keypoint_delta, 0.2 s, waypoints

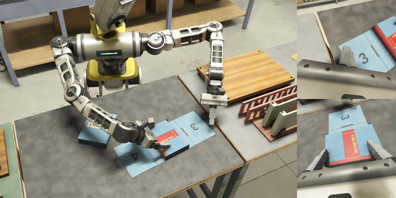R 64 958 750, 69 59 42, 52 0 -86, 109. L 291 953 822, -8 71 -70, -99 3 15, 0. Base. Camera 1804, 1 70 71, 100 -2 0

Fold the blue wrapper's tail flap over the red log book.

R501513500494506501498505493 L507516508522504499522504504 B500500500
